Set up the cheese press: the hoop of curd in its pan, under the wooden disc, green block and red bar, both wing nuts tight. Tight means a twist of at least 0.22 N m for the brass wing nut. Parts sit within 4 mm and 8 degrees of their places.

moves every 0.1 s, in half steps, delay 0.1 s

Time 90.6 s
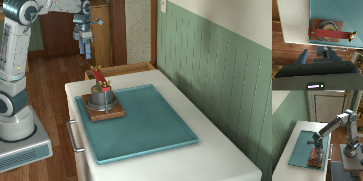C527 R439643621500600500548500412069e397569545

hold
hold
hold
hold
hold
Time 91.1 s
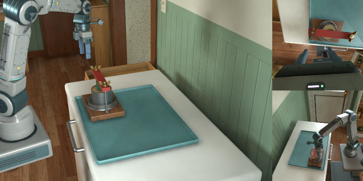C527 R439643621500600500548500412069e397569545

done
